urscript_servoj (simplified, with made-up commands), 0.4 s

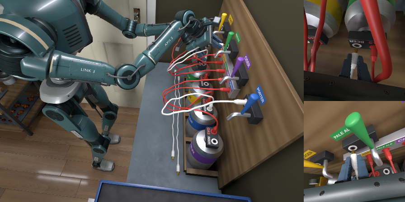R joints 64 -12 -43 62 7 -67 -121, 683 96 433, 80 22 -56, 1 -93 -36, 14. L joints 39 23 -25 79 32 -59 2, 673 215 271, 71 -20 -67, 28 96 1, 14. Torso joints 479. Base. Camera 454 -582 839, -5 63 -78, 99 10 2
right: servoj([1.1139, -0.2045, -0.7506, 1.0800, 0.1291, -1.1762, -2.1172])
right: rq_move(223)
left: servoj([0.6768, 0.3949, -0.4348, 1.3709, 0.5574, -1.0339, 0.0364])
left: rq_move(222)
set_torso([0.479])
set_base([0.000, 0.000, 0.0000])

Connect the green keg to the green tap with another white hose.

right: servoj([1.1525, -0.2239, -0.7400, 0.9775, 0.1460, -1.1170, -2.1338])
right: rq_move(254)
left: servoj([0.6633, 0.3869, -0.4390, 1.3355, 0.5563, -0.9918, 0.0206])
left: rq_move(255)
set_base([0.000, 0.000, 0.0002])
